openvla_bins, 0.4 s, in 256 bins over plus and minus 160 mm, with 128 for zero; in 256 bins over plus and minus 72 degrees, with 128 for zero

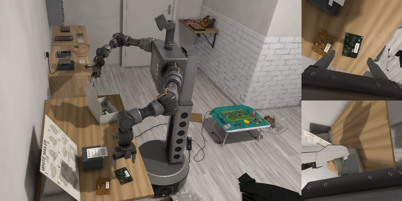R -463 -127 1994, -23 92 -31, -33 23 92, 0. L -143 343 1382, -8 84 53, 88 -20 44, 98. Base. Camera 1139, 8 -84 -53

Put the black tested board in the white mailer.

128 128 128 128 128 128 0 122 157 149 128 128 128 227 128 128 128
